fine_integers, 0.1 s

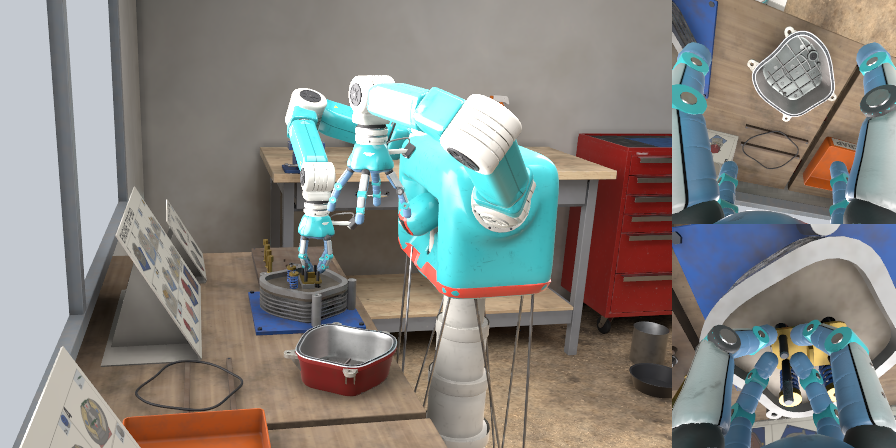R 351 -64 925, 1 4 -100, 79 62 3, 20, tips 0 -17 123, 16 0 123, 0 17 123, -16 0 123. L 299 240 1140, -1 1 -100, -90 43 1, 126, tips 0 73 123, 73 0 123, 0 -73 123, -73 0 123. Base. Camera 600 1528 1469, -18 -95 -26, -98 17 3
35113,-6358,92465,-13684,-28185,-669,1994,0,-1676,12331,1647,0,12335,0,1658,12310,-1627,0,12324,29903,24030,113968,16774,-26536,-128,12610,0,7272,12312,7281,0,12308,0,-7280,12308,-7281,0,12308,0,0,0

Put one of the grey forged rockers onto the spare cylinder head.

35108,-6389,92705,-13684,-28184,-665,1957,0,-1642,12359,1632,0,12332,0,1687,12304,-1625,0,12353,29907,24031,113962,16774,-26538,-129,12610,0,7274,12311,7282,0,12307,0,-7280,12308,-7281,0,12307,-1,-2,-2
